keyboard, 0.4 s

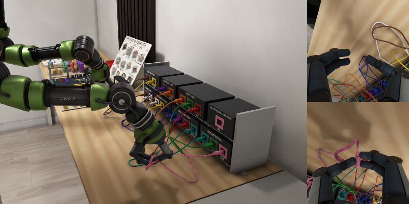R -6 473 722, 4 98 18, -97 0 24, 6, tips 0 -12 128, 12 11 131, -12 10 131. L -214 409 1101, 3 100 -2, 58 0 81, 32, tips 0 25 130, 12 -24 131, -12 -24 131. Base. Camera 1305, 0 36 93, 100 0 0

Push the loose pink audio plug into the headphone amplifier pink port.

R> d50 r52 w11 i6 e18 l1 x6
